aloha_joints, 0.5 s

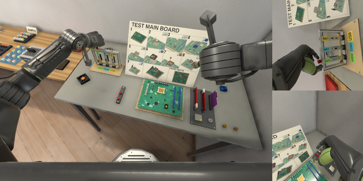R joints 122 48 -117 141 -118 106 -6, 420 -245 273, 56 9 -82, 23 -97 5, 19, tips 15 23 125, 15 70 125, 6 44 74, -10 40 66, -21 39 60. L joints 61 37 -58 78 46 -44 -36, 696 231 148, 61 35 -71, -51 86 0, 12, tips 16 -28 124, 15 -66 125, 6 -43 74, -10 -40 66, -21 -39 59. Torso joints 451. Base. Head 0 56. Camera 94 0 587, 56 0 -83, 0 -100 0
[1.061, 0.648, -1.008, 1.353, 0.803, -0.773, -0.632, 0.12, 0.016, -0.028, 0.124, 0.015, -0.066, 0.125, 0.006, -0.043, 0.074, -0.010, -0.040, 0.066, -0.021, -0.039, 0.059, 2.137, 0.843, -2.035, 2.468, -2.054, 1.845, -0.103, 0.19, 0.015, 0.023, 0.125, 0.015, 0.070, 0.125, 0.006, 0.044, 0.074, -0.010, 0.040, 0.066, -0.021, 0.039, 0.060, 0.451, 0.000, 0.000, 0.000, 0.000, 0.979]

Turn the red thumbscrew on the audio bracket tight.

[1.049, 0.501, -0.975, 1.344, 0.354, -1.056, -0.161, 0.12, 0.015, -0.028, 0.124, 0.015, -0.066, 0.125, 0.006, -0.043, 0.074, -0.010, -0.040, 0.065, -0.021, -0.039, 0.059, 2.137, 0.843, -2.035, 2.469, -2.054, 1.845, -0.103, 0.19, 0.015, 0.023, 0.125, 0.014, 0.070, 0.125, 0.006, 0.044, 0.073, -0.010, 0.040, 0.066, -0.021, 0.039, 0.059, 0.451, 0.000, 0.000, 0.000, 0.000, 0.979]
